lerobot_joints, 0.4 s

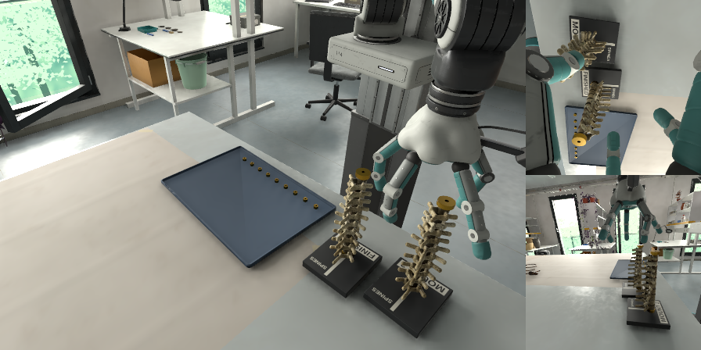R joints -46 59 44 0 77 86, 563 527 295, -1 0 -100, 77 -64 0, 105, tips 0 -61 147, 113 -37 129, 36 49 147, -35 49 147, -113 -36 129. Torso joints 887. Base. Camera 974 721 626, -45 -68 -59, -83 56 -2
{"j1.pos": -46.2, "j2.pos": 58.9, "j3.pos": 44.1, "j4.pos": 0.2, "j5.pos": 77.1, "j6.pos": 86.0, "grip.pos": 67, "thumb_x.pos": 0.0, "thumb_y.pos": -60.9, "thumb_z.pos": 146.7, "index_x.pos": 112.7, "index_y.pos": -37.0, "index_z.pos": 128.7, "middle_x.pos": 35.5, "middle_y.pos": 49.1, "middle_z.pos": 147.2, "ring_x.pos": -35.5, "ring_y.pos": 48.9, "ring_z.pos": 147.0, "little_x.pos": -112.6, "little_y.pos": -36.3, "little_z.pos": 129.1, "t1.pos": 886.7, "forward.pos": 0.0, "left.pos": 0.0, "turn_left.pos": 0.0}

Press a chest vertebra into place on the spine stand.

{"j1.pos": -45.6, "j2.pos": 61.7, "j3.pos": 45.4, "j4.pos": -0.1, "j5.pos": 72.7, "j6.pos": 84.5, "grip.pos": 73, "thumb_x.pos": 0.0, "thumb_y.pos": -65.2, "thumb_z.pos": 146.7, "index_x.pos": 112.8, "index_y.pos": -37.1, "index_z.pos": 128.6, "middle_x.pos": 38.1, "middle_y.pos": 53.4, "middle_z.pos": 147.1, "ring_x.pos": -38.4, "ring_y.pos": 53.3, "ring_z.pos": 146.9, "little_x.pos": -112.9, "little_y.pos": -36.2, "little_z.pos": 128.7, "t1.pos": 886.7, "forward.pos": -0.1, "left.pos": -0.1, "turn_left.pos": 0.0}
